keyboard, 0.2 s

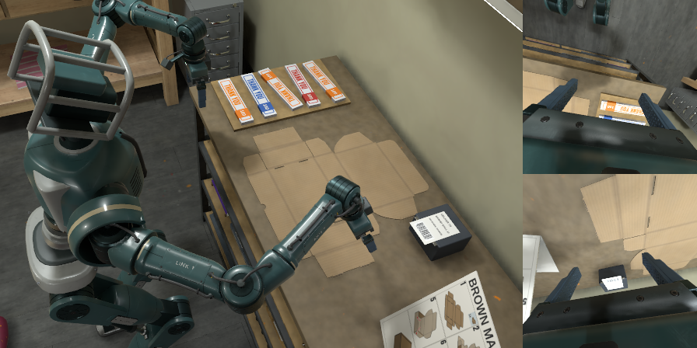R 299 1062 718, 38 91 16, -37 -1 93, 110. L -147 1014 1165, 0 100 0, -36 0 93, 110. Base. Camera 2039, 4 77 64, 100 -5 0

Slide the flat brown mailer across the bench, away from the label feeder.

R> d10 f8 w4 x40 L> d38 f8 w6 i1 l2 x40
